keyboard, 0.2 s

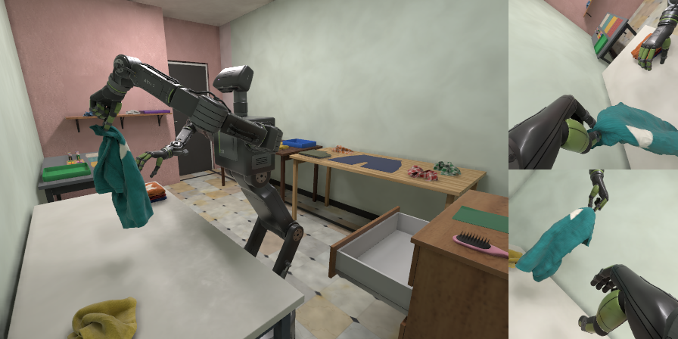R -517 316 1124, -34 74 -58, -35 -68 -65, 59, tips 15 10 124, 21 84 125, 4 84 125, -12 85 122, -28 87 109. L -504 77 841, -28 94 -21, 76 9 -64, 0, tips 15 -37 124, 17 -52 126, 6 -45 62, -10 -43 56, -22 -42 51. Base. Camera 1370, -1 27 96, 100 2 0

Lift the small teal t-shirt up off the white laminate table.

R> s1 L> d1 s1
